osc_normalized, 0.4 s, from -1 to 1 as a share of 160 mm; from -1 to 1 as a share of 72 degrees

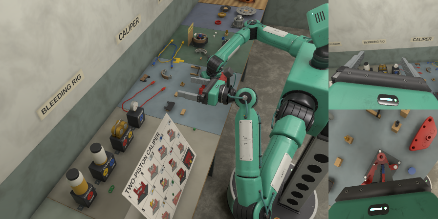R 574 -92 75, 25 -23 -94, -67 -74 0, 9. L 443 438 500, 99 9 -7, 7 -97 -22, 110. Base. Camera 123 1072 1099, 40 -58 -71, -86 -51 -6

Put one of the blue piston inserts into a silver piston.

[0.004, 0.000, 0.074, 0.000, 0.000, 0.000, 0.83, 0.002, 0.000, -0.001, 0.000, 0.000, 0.000, -1.00, 0.000, 0.000, 0.000]
